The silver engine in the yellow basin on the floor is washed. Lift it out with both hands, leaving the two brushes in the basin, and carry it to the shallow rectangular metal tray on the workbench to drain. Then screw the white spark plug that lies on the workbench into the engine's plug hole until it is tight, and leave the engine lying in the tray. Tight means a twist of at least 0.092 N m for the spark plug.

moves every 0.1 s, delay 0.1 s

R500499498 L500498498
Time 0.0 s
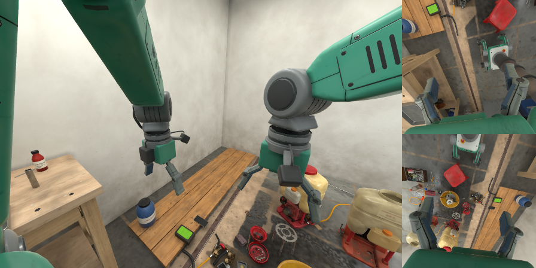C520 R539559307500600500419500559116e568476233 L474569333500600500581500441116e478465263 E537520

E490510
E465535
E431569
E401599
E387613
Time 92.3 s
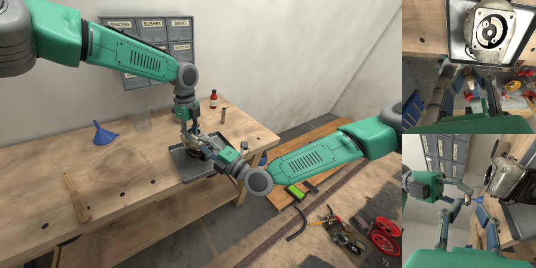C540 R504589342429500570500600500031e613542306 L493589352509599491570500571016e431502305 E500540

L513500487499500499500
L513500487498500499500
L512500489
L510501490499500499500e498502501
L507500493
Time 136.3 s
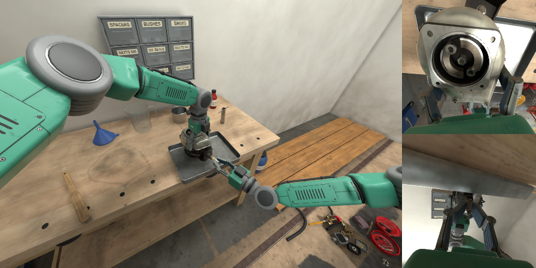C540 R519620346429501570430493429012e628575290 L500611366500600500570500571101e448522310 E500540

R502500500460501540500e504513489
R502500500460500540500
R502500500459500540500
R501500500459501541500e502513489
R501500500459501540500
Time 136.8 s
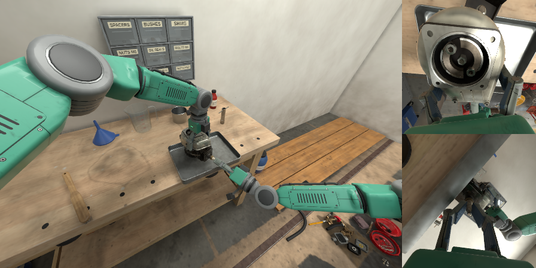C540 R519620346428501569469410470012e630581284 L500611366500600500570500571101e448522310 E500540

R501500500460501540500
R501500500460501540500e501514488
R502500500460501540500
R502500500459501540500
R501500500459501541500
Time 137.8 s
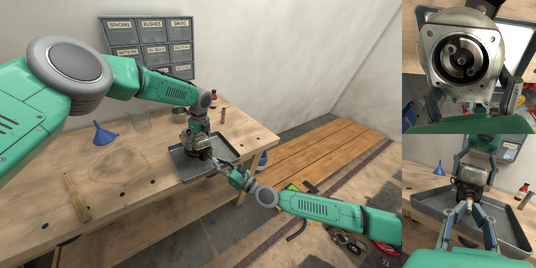C540 R519620346429501570569517570011e630597270 L500611366500600500570500571101e448521310 E500540

R502500500461501539500
R502499500473501527500
R502500500489501512500
hold
hold
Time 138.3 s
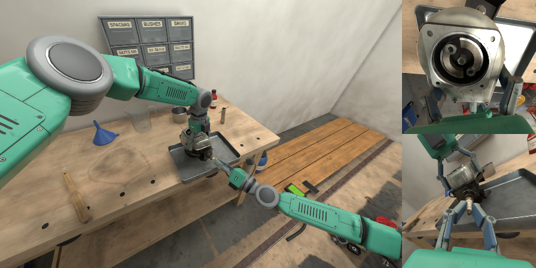C540 R519620346429501570552567553011e629602265 L500611366500600500570500571101e448521310 E500540

R502500500500500500510
hold
hold
hold
hold
hold
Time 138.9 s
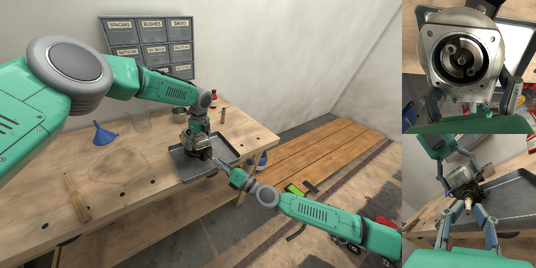C540 R520620346429501570552567552021e629602265 L500611366500600500570500571101e448521310 E500540

R500499499502500498500
R500499499514500486500
R501499500529500471500
R502500500538499462500e503486514
R501500500540499460500
R501500499540499460500
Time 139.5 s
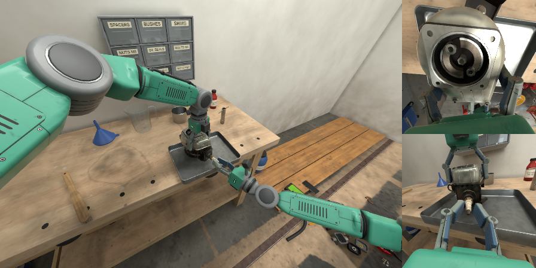C540 R520620346429501570568523569021e630597269 L500611366500600500570500571101e448521310 E500540

R501499499540500460500
R501499499541500460500
R501500500540499460500e500488512
R501500500540499460500
R501499500540500460500
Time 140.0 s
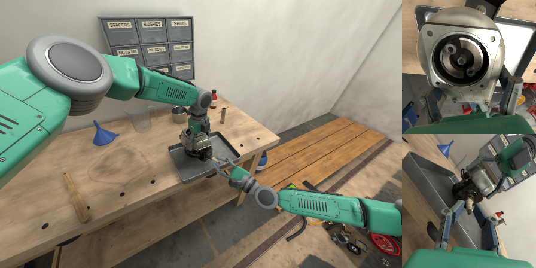C540 R520620346429501570542421544021e631588278 L500611366500600500570500571101e448521310 E500540

R501499499540500460500e498489511
R501500499541499459500
R501500499541499459500
R500499500540500460500
R500499499540500460500e497490510
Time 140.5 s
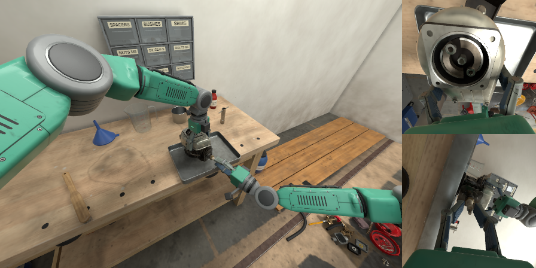C540 R520620346429501570479404480021e630583282 L500611366500600500570500571101e448521310 E500540

R501499499540499460500
R501500499540499460500
R501499500541500460500
R500500499541500460500e495489510
R501499499540500460500
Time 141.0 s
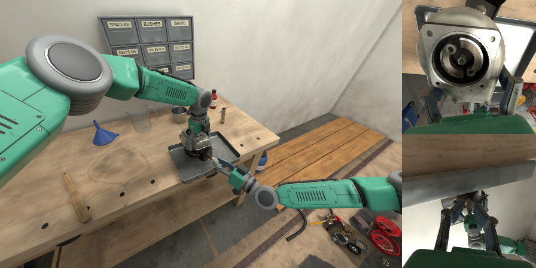C540 R520620346429500570431487429021e628575289 L500611366500600500570500571101e448521310 E500540

R501499499540500460500
R501500500540500460500e494488510
R501500500540500459500
R501499499540500460500
R500499499541499460500e492488511
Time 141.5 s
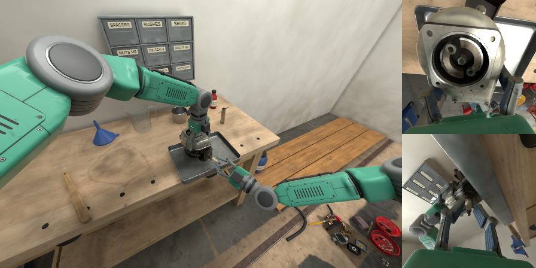C540 R520620346429501570452572450021e625570293 L500611366500600500570500571101e448522310 E500540

R500500499541499460500
R501500499540500460500
R501499500539500461500e489486511
R501499500527500473500
R501499499512500489500
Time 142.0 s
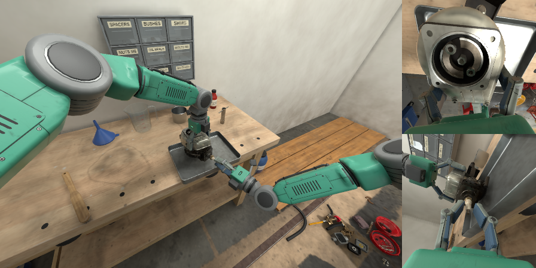C540 R520620346429501570520596519021e620562299 L500611366500600500570500571101e448521310 E500540

hold
R501500499500500500500
R501500500500500500479
hold
R501499499
hold
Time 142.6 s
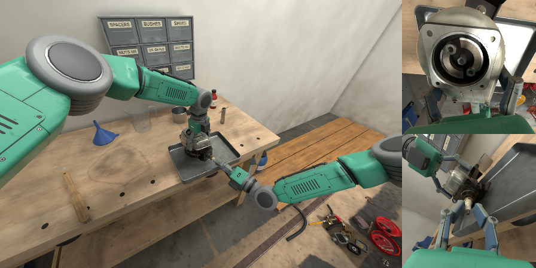C540 R520620346429500570529591529021e620562300 L500611366500600500571500571101e448521310 E500540

hold
hold
R501500499498500501500
R501500499486500513500
R501500499471500529500e508511492
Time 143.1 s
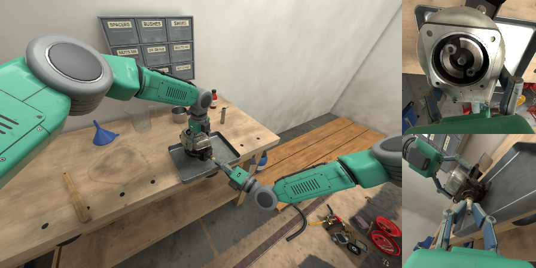C540 R520620346429501570527593527012e620562300 L500611366500600500570500571101e448521310 E500540

R501500499462500538500
R501500499459500540500
R501500499459500540500e510514488
R501500499459501540500
R502500499459501540500
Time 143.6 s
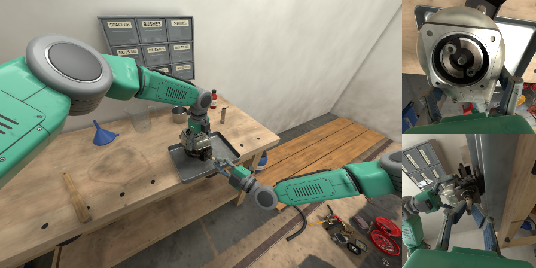C540 R519620346428501570461583459012e624568295 L500611366500600500571500571101e448521310 E500540

R501500499460500540500
R501500499460500540500e506514489
R502500499459500540500
R502500500459500540500
R502500500460501540500e504514489
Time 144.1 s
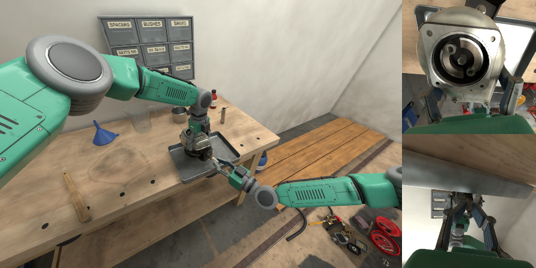C540 R519620346428501569431493428012e628575290 L500611366500600500570500571101e448521310 E500540

R502500500460501540500
R502500500459501541500
R502500500459501541500
R502500500460501540500e502513489
R502500500460500540500
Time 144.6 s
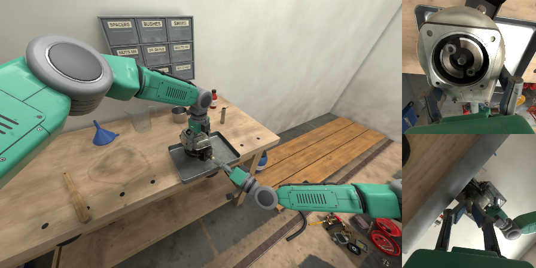C540 R519620346429500570470410469012e630581284 L500611366500600500570500571101e448521310 E500540

R502500500460500540500
R502500500459501540500e501513488
R502500500459501540500
R502500500460501540500
R502500500460501540500
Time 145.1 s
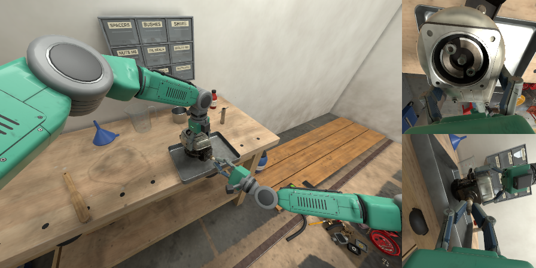C540 R519620346429501570539417540012e631588278 L500611366500600500570500571101e448522310 E500540

R502500500459500541500e500514487
R502500500459500541500
R502501500459501541500
R501500500460501540500e497516486
R501500500460501540500
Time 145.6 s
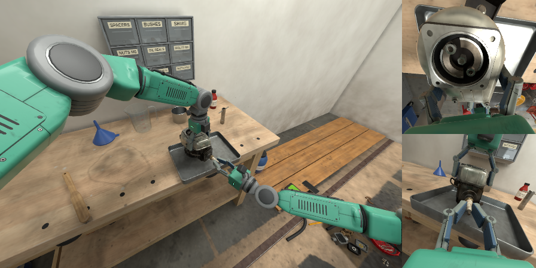C540 R519620346428501570570508571012e630594272 L500611366500600500570500571101e448522310 E500540

R501500500461501539500
R502500500473501527500
R502500500488500512500
hold
hold
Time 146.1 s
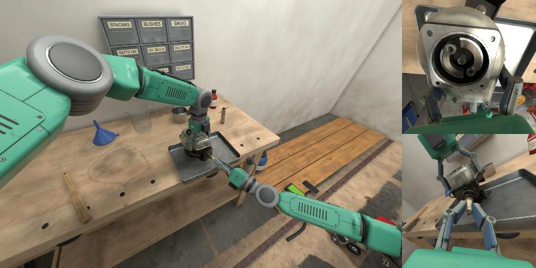C540 R519620346428501570552567553012e629600266 L500611366500600500570500571101e448521310 E500540

R501500499500501500510
R501500499500501500509
hold
R502500500
R501500500502500499500
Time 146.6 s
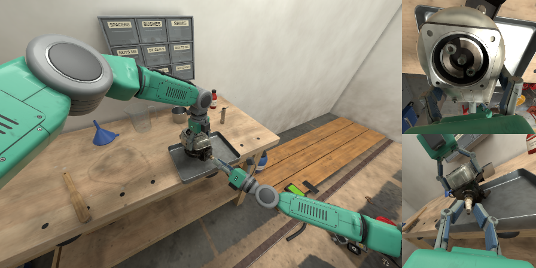C540 R519620346429501570553567552022e629600266 L500611366500600500570500571101e448521310 E500540

R501500500514499487500
R500499499529499471500
R501499500538500462500
R501500499540500460500e502487513
R501500499541499460500
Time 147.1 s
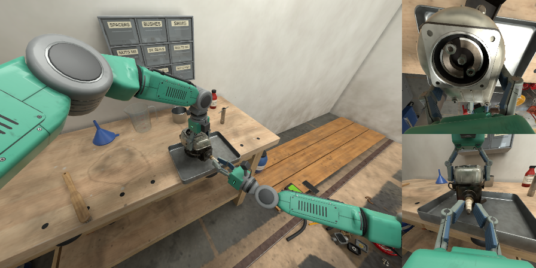C540 R519620346429500570570513571021e630596270 L500611366500600500570500571101e448521310 E500540

R501499499541499460500
R501499500541500460500
R501500500540500460500
R501500500540500460500e500489510
R501500500540499460500
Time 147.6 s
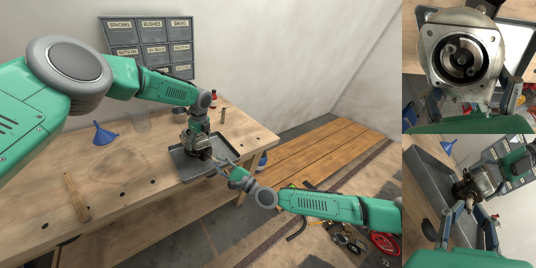C540 R519620346428500570542421544021e631589277 L500611366500600500570500571101e448521310 E500540

R501500499540499460500
R501499499541500460500e499489510
R501499499541500460500
R501499499540499460500
R501499500540499460500e497488511
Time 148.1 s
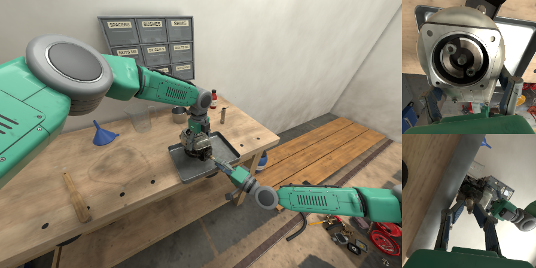C540 R520620346428500569473408473021e630583282 L500611366500600500570500571101e448521310 E500540

R500500499541500460500
R500500499541500460500
R500499499541499460500e496489510
R501499500540499460500
R502500500540500460500
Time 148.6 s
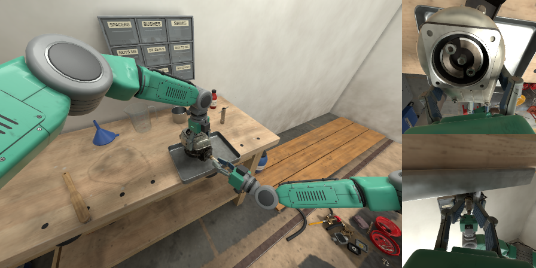C540 R520620346428501569431497428021e628575289 L500611366500600500570500571101e448521310 E500540

R501500499541500460500
R500500499541500460500e493490510
R500499500541500460500
R501499499540500460500
R501499499540499460500e492486511
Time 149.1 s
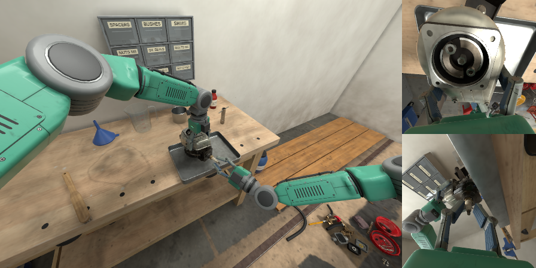C540 R520620346428501570458579456021e626570293 L500611366500600500571500571101e448521310 E500540

R501500499540499460500
R501500500541500460500
R500499499540500461500e488489511
R501499500527500474500
R501499499512500489500
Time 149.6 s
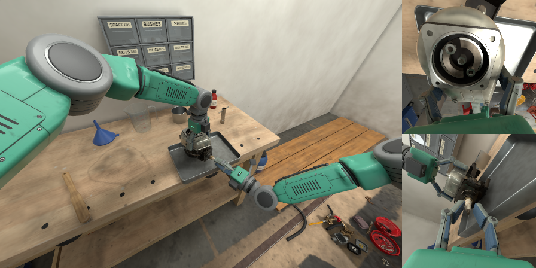C540 R520620346429501570525594524021e621563299 L500611366500600500570500571101e448521310 E500540

hold
R501500499
hold
hold
R501499499500500500479
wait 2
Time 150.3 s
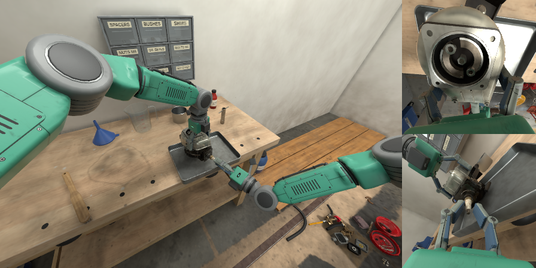C540 R520620346429501570529591529021e620562300 L500611366500600500571500571101e448521310 E500540

hold
hold
hold
R501501500493500506500
R501500500478500521500
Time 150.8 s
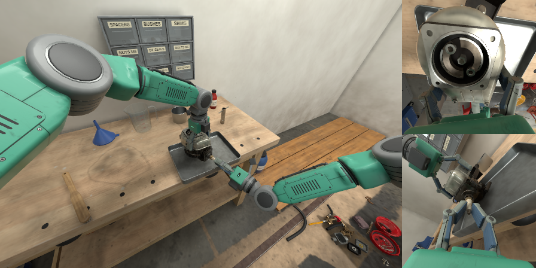C540 R520620346429501570529592528011e620562300 L500611366500600500570500571101e448521310 E500540

R501500500466500534500e509513490
R501500500460500540500
R501500500463501537500
R501500500474501526500
R501500500483500517500
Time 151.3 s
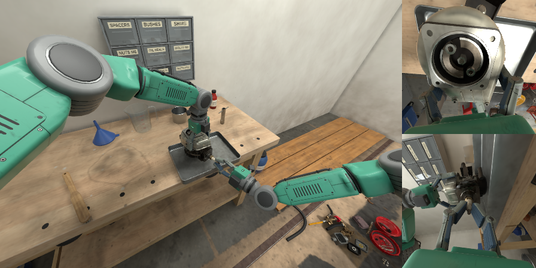C540 R519620346429501570471591470011e624568296 L500611366500600500570500571101e448522310 E500540

R501500500486500514500e504507495
R501500500486500513500
R501500500487500513500
R501500500483501517500
R501500500472501527500
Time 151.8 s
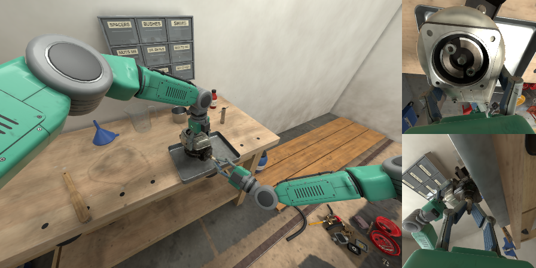C540 R519620346428501570448566446011e626571293 L500611366500600500570500571101e448521310 E500540

R501500500464500536500e505513490
R501500500460500540500
R501500500459501541500
R501500500460501540500
R501500500460501540500e504514488
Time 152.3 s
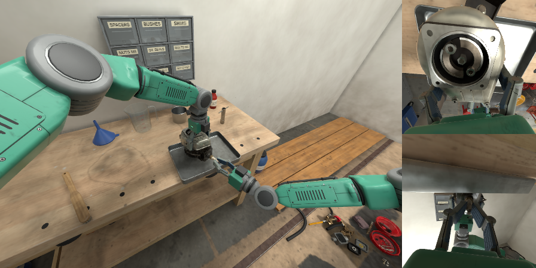C540 R519620346429500570431482430011e628576289 L500611366500600500570500571101e448521310 E500540

R501500500460501541500
R501500500460501541500
R501500500459500541500
R501500500459500540500e503513489
R501500500460500540500
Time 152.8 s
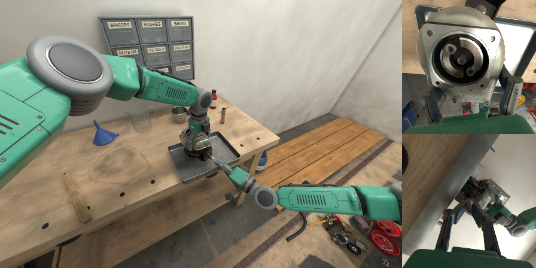C540 R519620346429500570483403483011e630584282 L500611366500600500570500571101e448521310 E500540

R502500500460501540500
R501500500459501540500
R501500500459501540500e500513488
R502500500460501541500
R502501500460501541500
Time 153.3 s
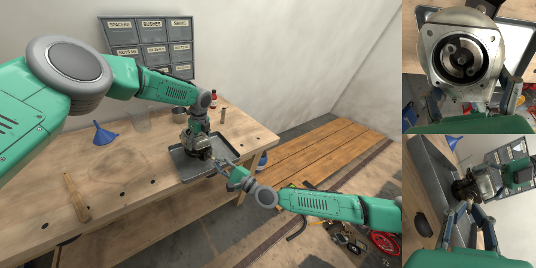C540 R519620346429501570545423546011e631589277 L500611366500600500570500571101e448521310 E500540

R501500500460501541500
R501500500464501536500
R501500500474500526500
R501500500483500518500e498509492
R501501500486501514500
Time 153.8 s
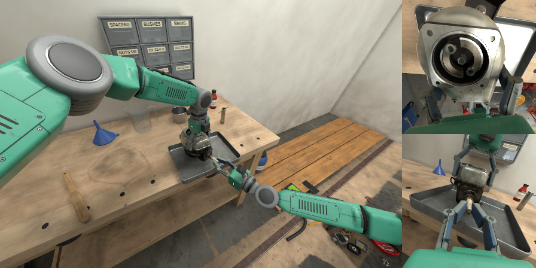C540 R519620346429501570570499571011e630595272 L500611366500600500570500571101e448521310 E500540

R501500500487501513500
R501500500487500513500
R501500500482500518500
R501500500472500528500
R501501500470501530500
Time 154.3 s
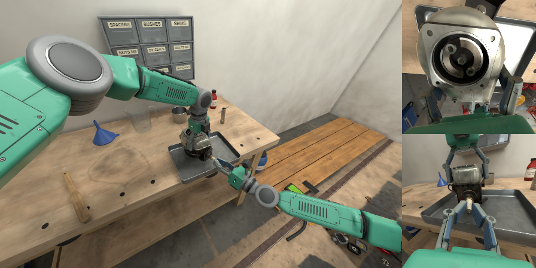C540 R519620346428501570562548562011e629599267 L500611366500600500570500571101e448521310 E500540

R501501500482501518500
hold
hold
R501500500500500500510
hold
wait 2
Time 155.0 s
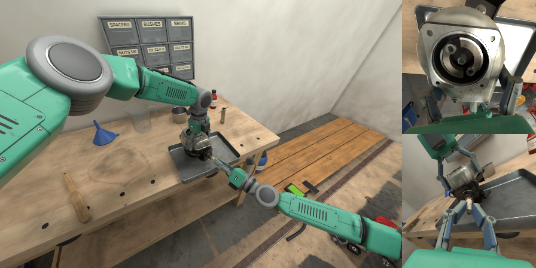C540 R519620346429501570553567553011e629601265 L500611366500600500570500571101e448521310 E500540

hold
hold
R501500499501500499500
R501500499513500487500e501496504
R501499500529500471500
